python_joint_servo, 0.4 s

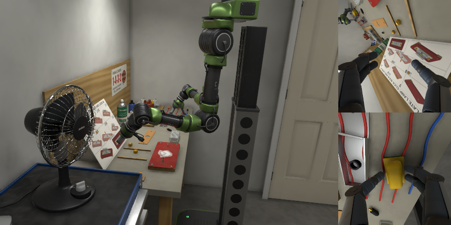R joints 64 -9 102 40 -87 99, 289 -490 33, 0 0 -100, -96 -29 0, 43, tips 0 -31 145, 12 30 147, -12 29 147. L joints 33 -4 112 32 -85 -129, 481 272 190, 30 -81 -50, 54 58 -61, 74, tips 0 46 145, 12 -45 147, -12 -45 147. Torso joints 750. Base. Camera 139 1495 700, 10 -95 -30, -99 -12 4
right.servo_j([1.122, -0.160, 1.786, 0.693, -1.514, 1.729])
right.gripper.move(0.043)
right.move_thumb(0.000, -0.031, 0.145)
right.move_index(0.012, 0.030, 0.147)
right.move_middle(-0.012, 0.029, 0.147)
left.servo_j([0.579, -0.064, 1.948, 0.558, -1.479, -2.256])
left.gripper.move(0.074)
left.move_thumb(0.000, 0.046, 0.145)
left.move_index(0.012, -0.045, 0.147)
left.move_middle(-0.012, -0.045, 0.147)
torso.move(0.750)
base.move(0.000, 0.000, 0.000)

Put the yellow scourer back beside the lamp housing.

right.servo_j([1.124, -0.159, 1.782, 0.695, -1.516, 1.721])
right.gripper.move(0.029)
right.move_thumb(0.000, -0.023, 0.145)
right.move_index(0.012, 0.022, 0.147)
right.move_middle(-0.012, 0.022, 0.147)
